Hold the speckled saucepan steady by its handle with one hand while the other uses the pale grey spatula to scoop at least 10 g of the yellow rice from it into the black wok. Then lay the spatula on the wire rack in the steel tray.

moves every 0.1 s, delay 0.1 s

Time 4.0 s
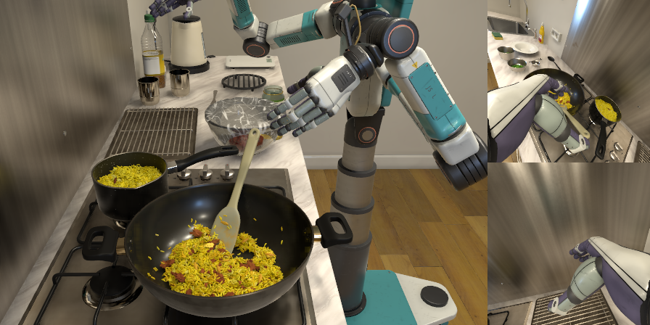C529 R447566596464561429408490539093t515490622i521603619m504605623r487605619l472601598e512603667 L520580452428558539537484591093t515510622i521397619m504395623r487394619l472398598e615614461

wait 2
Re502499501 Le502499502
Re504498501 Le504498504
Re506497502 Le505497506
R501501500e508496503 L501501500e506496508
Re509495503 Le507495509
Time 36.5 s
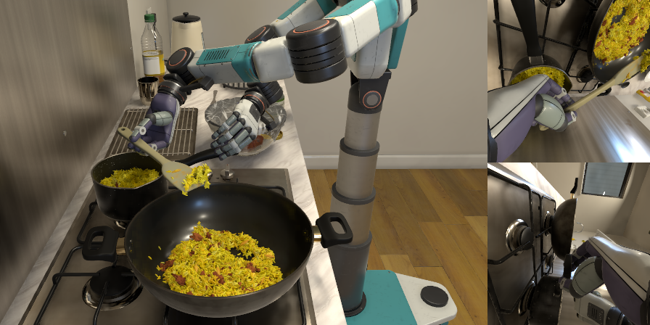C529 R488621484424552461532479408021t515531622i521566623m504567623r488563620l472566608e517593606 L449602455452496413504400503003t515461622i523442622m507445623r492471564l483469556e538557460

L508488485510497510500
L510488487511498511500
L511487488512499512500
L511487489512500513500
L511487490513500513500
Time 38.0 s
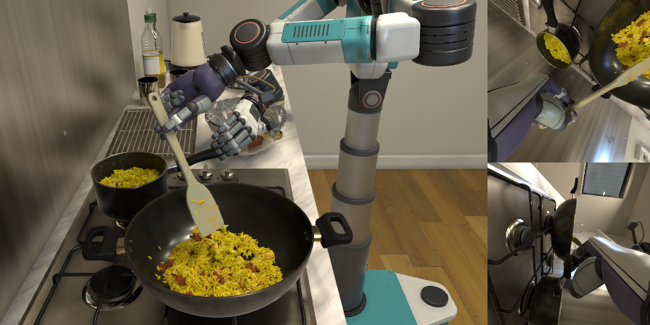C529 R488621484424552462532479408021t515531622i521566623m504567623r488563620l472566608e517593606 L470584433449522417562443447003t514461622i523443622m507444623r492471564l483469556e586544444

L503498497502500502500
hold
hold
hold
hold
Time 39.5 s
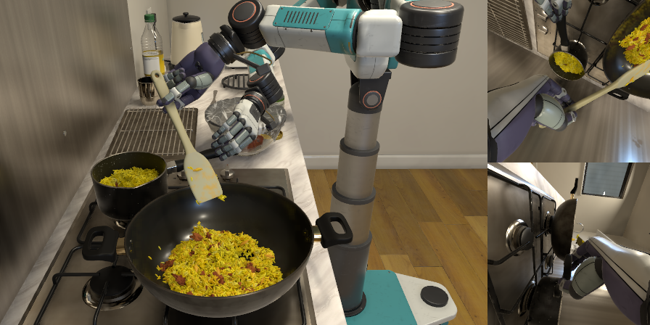C529 R489621484424552461533479408027t515528622i521570623m504570623r488565620l472569608e516593606 L465580458435517426538423449003t514461622i523443622m507444622r492471564l483469556e574547445

R509493505t500488500i500510500m500509500r500512500l500510499 L490513555491517490500e466506507
R514491508t500492500i500507500m500505500 L490514555491517490500e463505510
R520489515i500502500 L490513556491517490500
R525487523i500499500l500502500 L490515557491517490500
R529489534l500501500 L490516556492517490500t502479490m499509496
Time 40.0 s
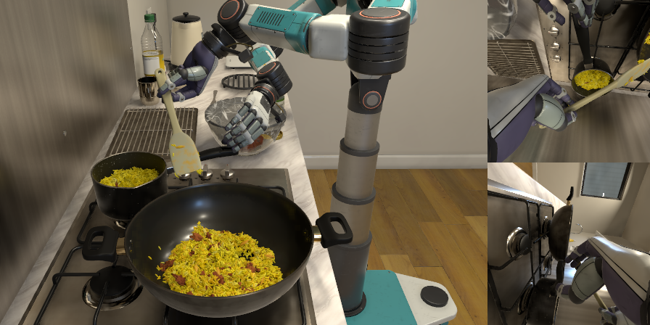C529 R497616491424552461533479408045t515518622i521578623m504577623r488577620l472579607e515594613 L459588489418520447506410456003t514461622i523443622m507444622r492471564l483469556e554551450

R531492543 L490518555492517489500
R531494549 L490520554492517488500e458505525
R531494550 L489521554493518487500e459504528
R531495549 L489521554493518487500e460504531
R529496546e508504539 L490522554493517487500e460505536
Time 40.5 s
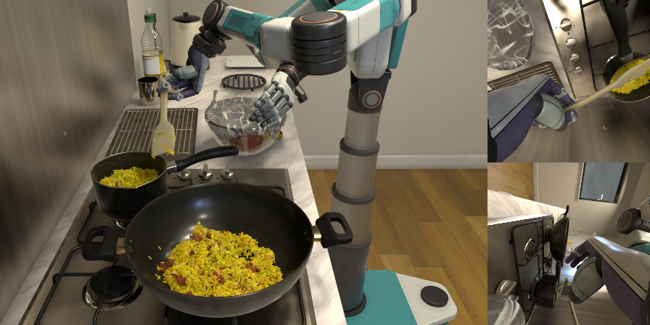C529 R514613516424552461533479408045t515518622i521577623m504577623r488577620l472579607e518599635 L452600520410535472473408473003t515461622i523443622m506444622r492471564l483469556e532555464

R521496535 L489522554492516487500e460505541
R513497523 L489522554492516487500e462504545
R507499511 L489522553491516488500
L489522553490515489500
L490523551490514488500
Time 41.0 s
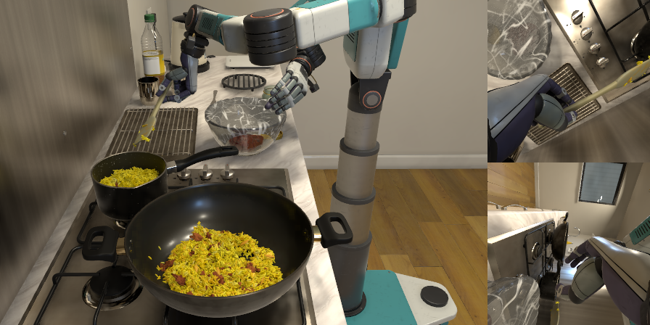C529 R521612527424552461533479408045t515518622i521577623m504577623r488577620l472579607e520600645 L446613550415553491447415500003t515461622i523443622m506444622r492471564l483469556e512557489

L491523548490513488500
L492523543490512489500
L492523540490511490500
L492523537490509491500
L493523532491508493500
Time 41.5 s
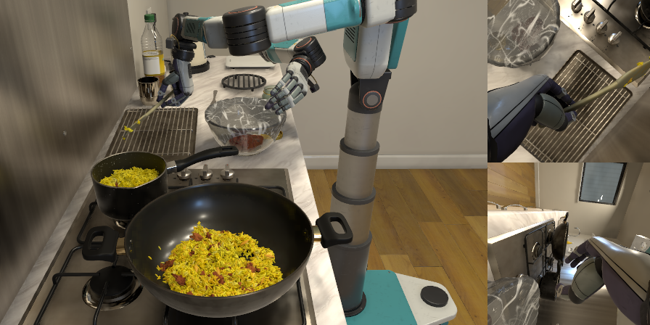C529 R520612527424552461533479408045t515518622i521577623m504577623r488577620l472579607e520600644 L441627573427568497434430527003t515461622i523443622m506444622r492471564l483469556e503562521

L496524524493506495500
L497524516495504496500
L499523508
L500521503
L500517500
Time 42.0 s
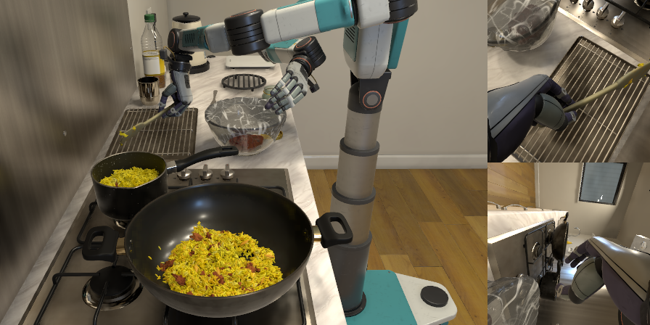C529 R520612527424552461533479408045t515518622i521577623m504577623r488577620l472579607e520600644 L439640581432573496431437537003t515461622i523443622m506444622r492471564l483469556e504568537

L500513499
L501508500e503510502
L501505500e503510501
hold
hold
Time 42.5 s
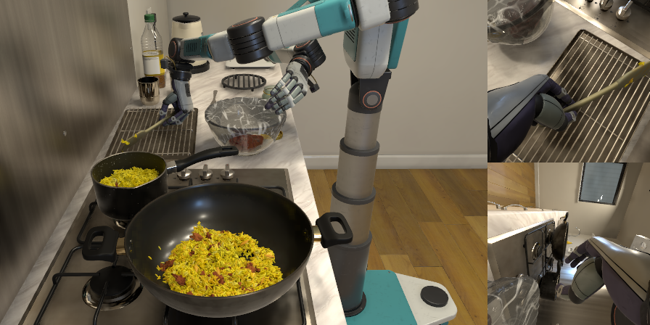C529 R520611527424552461533479408045t515518622i521577623m504577623r488577620l472579607e520600644 L439644581431573496431437537003t515461622i523443622m506444622r492471564l483469556e505572539

hold
hold
hold
L501499500
hold
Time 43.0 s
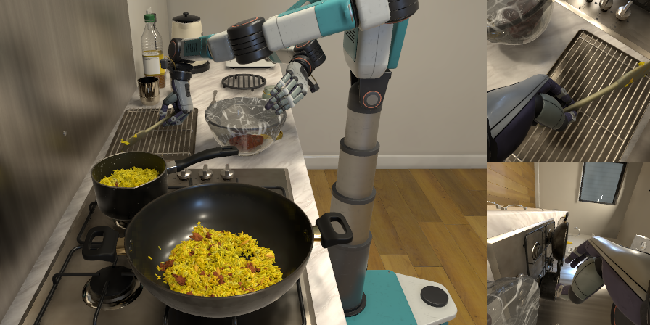C529 R520612527424552461533479408045t515518622i521577623m504577623r488577620l472579607e520600644 L439644581431573496431437537003t515461622i523443622m506444622r492471564l483469556e505572538

Lt503478490
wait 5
Lt502485494i498509497m499506497r500500499
Lt500497499i500502500m500501500r500500499
Lt500501500i500499500m500499500r499500500
Lr499500500
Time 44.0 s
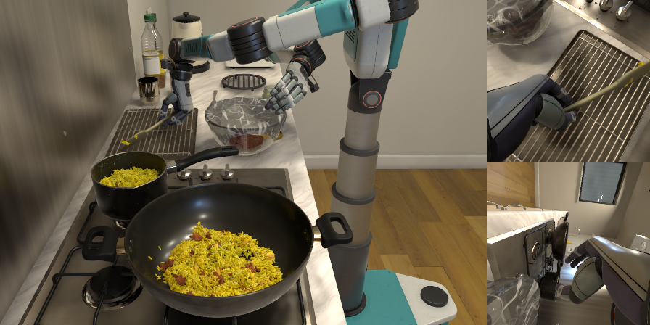C529 R520612527424552461533479408045t515518622i521577623m504577623r488577620l472579607e520600644 L439644581431573496431437537005t515462622i523441622m506443623r492471564l483469556e505572538

Lt500501499i500498500m500499499r500500499
Li500497500r500500499
Lt500503500i500496500m500496500
Lt500509500i501489500m500490500r500500503l500501504
Lt500509500i501488500r500501506l500500508
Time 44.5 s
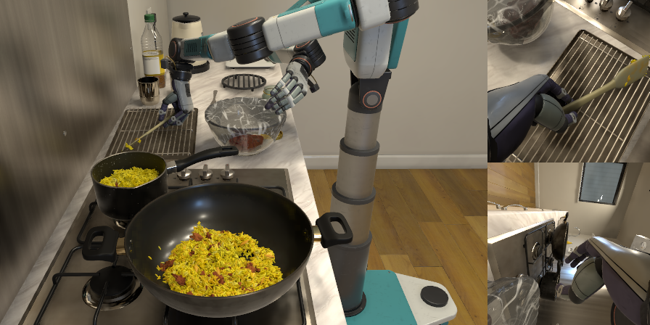C529 R520612527424552461533479408045t515518622i521577623m504577623r488577620l472579607e520600644 L439644581431573496431437537011t515465622i523437623m506440622r492471564l483469556e505572538

Lt500507500i500490500m500494500r499499509l500500507
Li500493500m500496501l500498509
Li500494500m500496501
L501500500t500503500i500490500m500493501r500499503l500499505
L502499500t500503500i500490500m500492501r500499503l500499504
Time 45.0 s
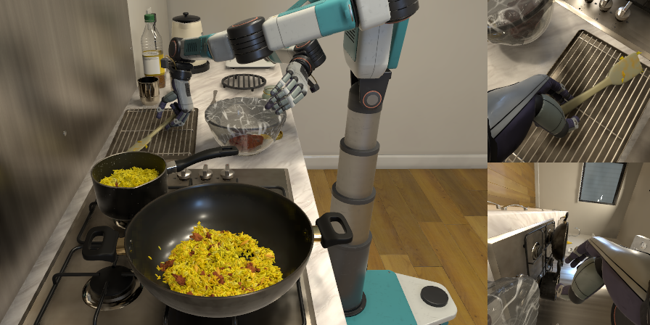C529 R520612527424552461533479408045t515518622i521577623m504577623r488577620l472579607e520600644 L439644581431572496432437537028t515473622i524428622m506433622r491470575l482469567e505572538

L505497500i500490500m500492501l500499502
L509493500i500491500r500499502l500499502
L511489500t500504500i500492500m500491501l500499502
L512483500t500505500i500500501m500495500
L515478500i500504500m500497500
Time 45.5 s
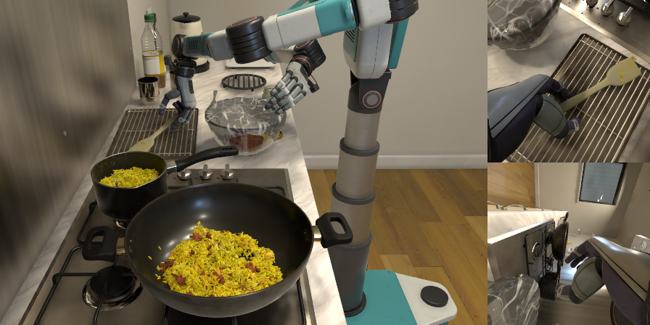C529 R520612527424552461533479408045t515518622i521577623m504577623r488577620l472579607e520600644 L443640581431573496431437537043t515477622i524415622m506422623r491469578l482468570e504570533

L518472498i500506500m500501500
L520468496i500505500m500503500
L522464494i500503500m500504500
L522466493i500503500
L516474495i500503500m500502500
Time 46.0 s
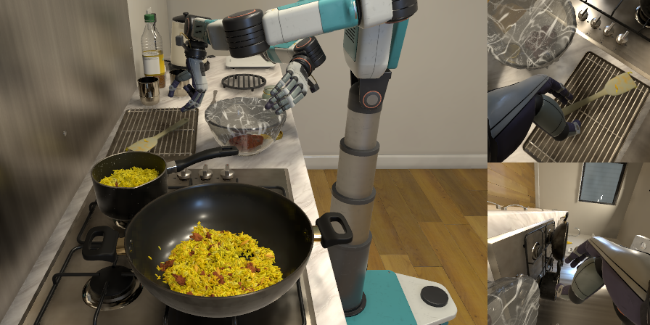C529 R520612527424552461533479408045t515518622i521577623m504577623r488577620l472579607e520600645 L454624580431572496432437537042t515480622i524422623m506423623r491469579l482468570e503562522

L510484497
L504492498
L501497499
hold
hold
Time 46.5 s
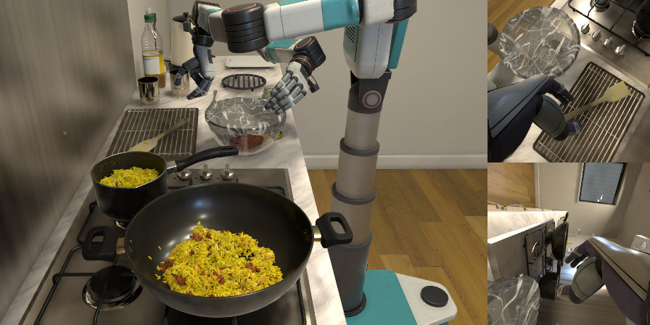C529 R520612527424552461533479408045t515518622i521577623m504577623r488577620l472579607e520600644 L457618578431573496431437537041t515480622i524425623m506425623r491469579l482468570e502560520

hold
hold
hold
hold
hold
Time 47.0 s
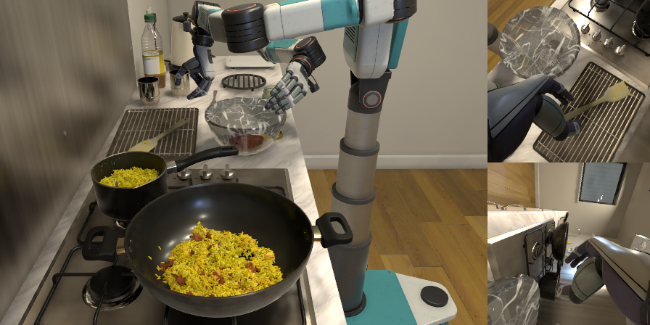C529 R520612527424552461533479408045t515518622i521577623m504577623r488577620l472579607e520600644 L457618578431573496431437537041t515480622i524425623m506425623r491469579l482468570e502560520

hold
hold
hold
hold
hold
